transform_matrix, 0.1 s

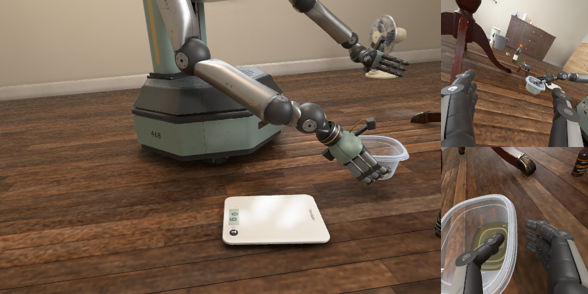R 607 -39 50, 62 47 -63, 45 -87 -21, 35, tips 0 -27 145, 23 26 147, 0 26 147, -23 26 147. L 505 495 234, 63 -77 -7, -73 -62 30, 126, tips 0 76 145, 23 -74 147, 0 -74 147, -23 -74 147. Camera 725 -811 430, -59 70 -40, 78 62 -7
right matrix: 0.642 0.447 0.623 0.607 0.152 -0.871 0.468 -0.039 0.751 -0.206 -0.627 0.050; gripper: 0.035; thumb: 0.000 -0.027 0.145; index: 0.023 0.026 0.147; middle: 0.000 0.026 0.147; ring: -0.023 0.026 0.147
left matrix: 0.272 -0.726 0.632 0.505 0.137 -0.621 -0.772 0.495 0.952 0.297 -0.070 0.234; gripper: 0.126; thumb: 0.000 0.076 0.145; index: 0.023 -0.074 0.147; middle: 0.000 -0.074 0.147; ring: -0.023 -0.074 0.147

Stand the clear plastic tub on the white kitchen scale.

right matrix: 0.644 0.445 0.622 0.606 0.153 -0.872 0.466 -0.037 0.750 -0.205 -0.629 0.046; gripper: 0.030; thumb: 0.000 -0.024 0.145; index: 0.023 0.022 0.147; middle: 0.000 0.022 0.147; ring: -0.023 0.022 0.147
left matrix: 0.271 -0.726 0.632 0.504 0.136 -0.621 -0.772 0.495 0.953 0.295 -0.070 0.234
